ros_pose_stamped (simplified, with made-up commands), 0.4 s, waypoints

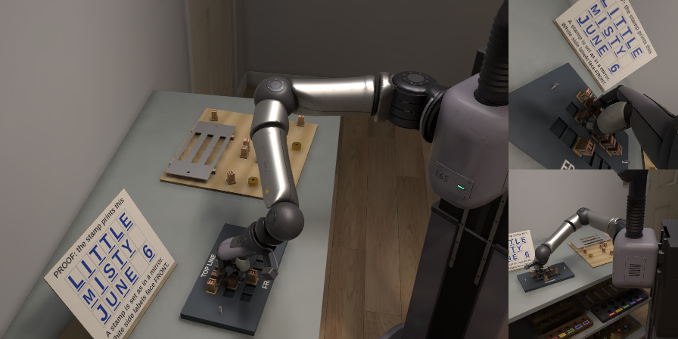R 512 -208 40, -1 -4 -100, 54 -84 3, 3, tips 14 28 104, 15 50 105, 6 38 53, -9 36 47. Base. Camera 1001 448 935, -51 -61 -61, -77 64 0
pose: {position: {x: 0.5121, y: -0.2079, z: 0.0396}, orientation: {x: 0.959, y: 0.282, z: -0.009, w: 0.017}}
gripper: {position: 0.0034}
thumb: {thumb_x: 0.0143, thumb_y: 0.0278, thumb_z: 0.1043}
index: {index_x: 0.0147, index_y: 0.0499, index_z: 0.1053}
middle: {middle_x: 0.0056, middle_y: 0.0376, middle_z: 0.0529}
ring: {ring_x: -0.0091, ring_y: 0.0361, ring_z: 0.0465}
base: {forward: 0.0000, left: 0.0000, turn_left: 0.000}

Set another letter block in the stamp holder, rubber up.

pose: {position: {x: 0.5119, y: -0.2079, z: 0.0388}, orientation: {x: 0.959, y: 0.282, z: -0.009, w: 0.017}}
gripper: {position: 0.0089}
thumb: {thumb_x: 0.0142, thumb_y: 0.0235, thumb_z: 0.1044}
index: {index_x: 0.0141, index_y: 0.0535, index_z: 0.1055}
middle: {middle_x: 0.0056, middle_y: 0.0377, middle_z: 0.0528}
ring: {ring_x: -0.0091, ring_y: 0.0361, ring_z: 0.0464}
